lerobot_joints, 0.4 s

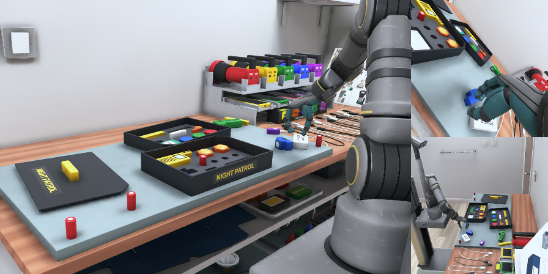R joints 49 16 -4 102 45 51 -87, 406 -283 87, 1 0 -100, 99 15 1, 25, tips 13 20 105, 18 58 105, 4 58 106. Torso joints 480. Base. Camera -148 597 360, 69 -66 -29, -68 -73 4
{"j1.pos": 49.0, "j2.pos": 16.3, "j3.pos": -3.5, "j4.pos": 102.3, "j5.pos": 44.8, "j6.pos": 50.6, "j7.pos": -87.1, "grip.pos": 32, "thumb_x.pos": 12.7, "thumb_y.pos": 20.4, "thumb_z.pos": 104.6, "index_x.pos": 17.8, "index_y.pos": 58.3, "index_z.pos": 105.2, "middle_x.pos": 3.7, "middle_y.pos": 58.4, "middle_z.pos": 105.5, "t1.pos": 480.1, "forward.pos": 0.0, "left.pos": 0.0, "turn_left.pos": 0.0}

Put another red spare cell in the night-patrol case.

{"j1.pos": 51.6, "j2.pos": 25.5, "j3.pos": -8.6, "j4.pos": 89.8, "j5.pos": 44.6, "j6.pos": 48.0, "j7.pos": -75.9, "grip.pos": 31, "thumb_x.pos": 12.9, "thumb_y.pos": 20.4, "thumb_z.pos": 104.6, "index_x.pos": 17.8, "index_y.pos": 57.9, "index_z.pos": 106.0, "middle_x.pos": 3.7, "middle_y.pos": 58.4, "middle_z.pos": 105.6, "t1.pos": 480.1, "forward.pos": 0.0, "left.pos": -0.1, "turn_left.pos": 0.0}
